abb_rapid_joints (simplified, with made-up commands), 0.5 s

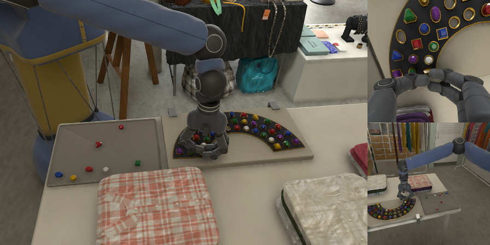R joints 108 8 -124 71 -65 27 116, 924 -5 15, -1 0 -100, 80 60 0, 0, tips 0 -9 155, 15 9 157, -15 8 158. Torso joints 520. Base. Camera 1339 -530 725, -52 54 -66, 70 71 3
MoveAbsJ [107.8,7.9,-124.2,70.8,-65.4,27.1,116.2], v10, fine, tool0;
g_MoveTo 0.0;
Set_thumb [0.0,-9.5,154.5];
Set_index [15.2,9.4,156.7];
Set_middle [-15.2,8.0,158.4];
Set_torso [520.2];
Set_base [0.0,0.0,0.0];

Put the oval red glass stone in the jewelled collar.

MoveAbsJ [109.7,8.8,-123.2,72.5,-67.1,27.1,116.2], v60, fine, tool0;
Set_thumb [0.0,-8.7,156.6];
Set_index [15.2,8.3,158.4];
Set_middle [-15.2,6.1,158.4];
Set_base [0.1,0.1,0.0];
